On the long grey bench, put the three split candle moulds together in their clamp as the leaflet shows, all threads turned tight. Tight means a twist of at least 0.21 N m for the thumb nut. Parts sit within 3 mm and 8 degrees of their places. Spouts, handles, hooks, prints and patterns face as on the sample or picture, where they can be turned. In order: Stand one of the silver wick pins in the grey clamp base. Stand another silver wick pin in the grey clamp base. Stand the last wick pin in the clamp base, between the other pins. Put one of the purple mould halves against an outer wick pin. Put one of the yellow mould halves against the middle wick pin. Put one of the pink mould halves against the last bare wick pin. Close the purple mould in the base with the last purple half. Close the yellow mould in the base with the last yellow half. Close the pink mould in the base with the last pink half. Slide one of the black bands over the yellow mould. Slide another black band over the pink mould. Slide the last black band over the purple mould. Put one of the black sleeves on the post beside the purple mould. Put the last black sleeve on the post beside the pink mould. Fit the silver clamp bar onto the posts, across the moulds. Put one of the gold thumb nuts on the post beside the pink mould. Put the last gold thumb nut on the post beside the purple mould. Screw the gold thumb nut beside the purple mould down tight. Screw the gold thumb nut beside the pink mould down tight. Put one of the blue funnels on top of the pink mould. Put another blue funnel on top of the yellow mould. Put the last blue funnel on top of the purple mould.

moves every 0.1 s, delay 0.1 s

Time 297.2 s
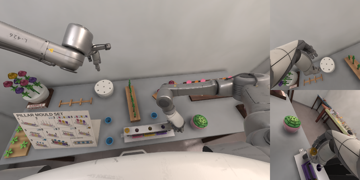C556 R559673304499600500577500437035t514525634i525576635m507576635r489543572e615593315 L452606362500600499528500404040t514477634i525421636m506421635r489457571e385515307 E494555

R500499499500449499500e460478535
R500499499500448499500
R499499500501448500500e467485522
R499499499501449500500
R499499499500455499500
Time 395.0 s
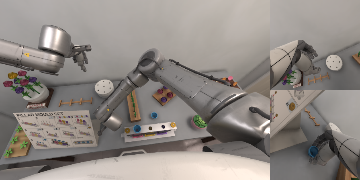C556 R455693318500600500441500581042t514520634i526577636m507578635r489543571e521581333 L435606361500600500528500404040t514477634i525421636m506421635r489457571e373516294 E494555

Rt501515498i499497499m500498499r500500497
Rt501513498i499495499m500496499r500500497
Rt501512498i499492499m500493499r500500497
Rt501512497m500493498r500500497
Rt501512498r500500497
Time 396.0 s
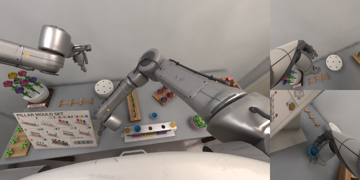C556 R455693318500600500441500581039t514522634i526577636m507577635r489544563e521581333 L435606361500600500528500404040t514477634i525421636m506421635r489457571e373516294 E494555

R502483499500501500500t501513498
R509473497500506500500t501513498r500501499
R518465495500511500500t501513498r499502499
R528463492500517500500t501513498
R536464489500522500500t501513498
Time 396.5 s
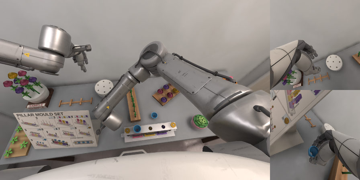C556 R458682317499600500448500586039t514522634i526577636m507577635r489546561e523574336 L435606361500600500528500404040t514477634i525421636m506421635r489457571e373516294 E494555

R542467488500526500500t501513498
R544470488500528500500t501513498
R544474487500528499500t501513498
R544477487500528499500t501513498
R545479488500528499500t501513498
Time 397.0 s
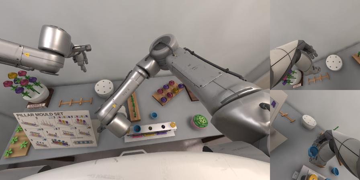C556 R479665311498600500492500600039t514522634i526577636m507577635r488547560e532571340 L435606361500600500528500404040t514477634i525421636m506421635r489457571e373516294 E494555

R545481487500528499500t501513498e518507503
R544482487500528499500t501513498e508495503
R545484487500529499500t501513498e501483504
R545487488500529499500t501513498e499478504
R544490488499528499500t501513498e502478504
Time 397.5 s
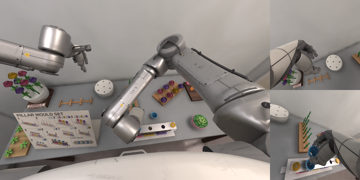C556 R502655305498600501543500590039t514522634i526577636m507577635r488547560e538571342 L435606361500600500528500404040t514477634i525421636m506421635r489457571e372516294 E494555

R542495488499527499500t501513498e505482504
R539500489499525499500t501513498e507488502
R529511492500518498500t501513498e510503502
R519521495500512499500t501513498e510515499
R510523497t501513498e509517499
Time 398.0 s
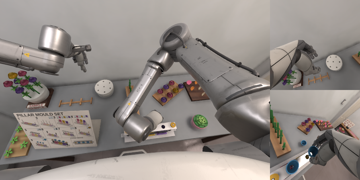C556 R522654300499600501578500563039t514522634i526577636m507577635r488547560e540565343 L435606361500600500528500404040t514477634i525421636m506421635r489457571e372516294 E494555

R504519498499502499500t501513498e504513498
R501511498t501513498
R501503499500500500500t501513498
Rt501513498
Rt501513498
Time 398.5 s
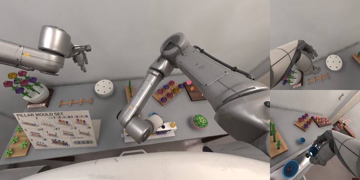C556 R524662300500600500581500559039t514522634i526577636m507577635r488547560e542571342 L435606361500600500528500404040t514477634i525421636m506421635r489457571e372516294 E494555

R501500499
R501503498501500501500
R501507498503500501500
R501509498503500501500
R501509499502500501500
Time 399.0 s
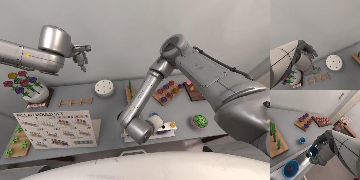C556 R524664300499600502581500559039t514522634i526577636m507577635r488547560e541573342 L435606361500600500528500404040t514477634i525421636m506421635r489457571e372516294 E494555

R501508499
R501507499
R501507499
R501506499
R501503499
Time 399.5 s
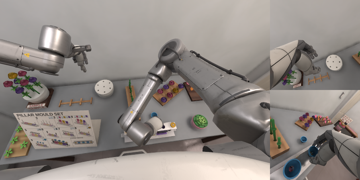C556 R524669300498600504581499559039t514522634i526577636m507577635r488547560e541576341 L435606361500600500528500404040t514477634i525421636m506421635r489457571e372516294 E494555

hold
hold
R501502499
R501505499
hold
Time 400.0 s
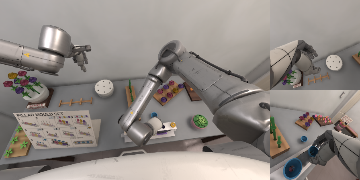C556 R524670300498600504581499559039t514522634i526577636m507577635r488547560e541577341 L435606361500600500528500404040t514477634i525421636m506421635r489457571e372516294 E494555

R501501499
hold
hold
hold
hold
